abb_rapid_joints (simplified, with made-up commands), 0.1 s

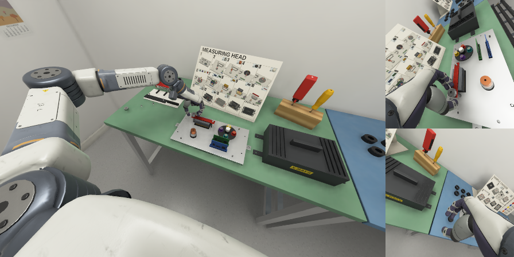R joints 125 105 -101 128 76 -83 34, 395 -455 188, 0 0 -100, 98 -21 0, 28, tips 15 26 125, 24 68 125, 7 68 125, -10 40 66, -21 40 59. L joints 93 58 -99 99 105 -49 -25, 560 212 72, 0 1 -100, -50 87 1, 32, tips 15 -23 124, 24 -71 125, 6 -70 125, -10 -39 64, -21 -39 59. Torso joints 617. Base. Head 23 49. Camera 122 31 505, 60 26 -76, 39 -92 0
T_ROB_R: MoveAbsJ [124.6,104.8,-100.9,128.0,76.1,-82.7,34.5], v10, fine, tool0;
T_ROB_R: g_MoveTo 27.5;
T_ROB_R: Set_thumb [15.5,25.8,124.8];
T_ROB_R: Set_index [23.8,68.2,125.2];
T_ROB_R: Set_middle [6.6,68.3,125.3];
T_ROB_R: Set_ring [-9.5,40.3,66.2];
T_ROB_R: Set_little [-21.1,39.5,59.5];
T_ROB_L: MoveAbsJ [93.3,57.6,-99.3,98.9,105.4,-49.4,-25.1], v10, fine, tool0;
T_ROB_L: g_MoveTo 32.3;
T_ROB_L: Set_thumb [14.9,-23.2,124.4];
T_ROB_L: Set_index [23.8,-70.6,125.3];
T_ROB_L: Set_middle [6.2,-70.4,125.0];
T_ROB_L: Set_ring [-10.0,-39.3,64.3];
T_ROB_L: Set_little [-21.3,-39.2,58.6];
Set_torso [616.7];
Set_base [0.0,0.0,0.0];
Set_head [23.0,49.1];

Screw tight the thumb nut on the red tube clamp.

T_ROB_R: MoveAbsJ [124.5,104.8,-101.1,128.0,76.0,-82.5,34.6], v10, fine, tool0;
T_ROB_R: g_MoveTo 27.6;
T_ROB_R: Set_thumb [15.1,25.5,124.8];
T_ROB_R: Set_index [23.8,68.3,125.2];
T_ROB_R: Set_little [-21.0,39.5,59.6];
T_ROB_L: MoveAbsJ [97.4,59.3,-104.5,106.9,86.1,-44.3,7.9], v400, fine, tool0;
T_ROB_L: Set_thumb [14.8,-23.6,124.4];
T_ROB_L: Set_index [23.8,-70.5,125.4];
T_ROB_L: Set_middle [6.2,-70.5,124.9];
T_ROB_L: Set_ring [-10.0,-40.2,65.8];
T_ROB_L: Set_little [-20.8,-38.9,59.4];
Set_torso [617.6];
Set_head [22.8,49.1];
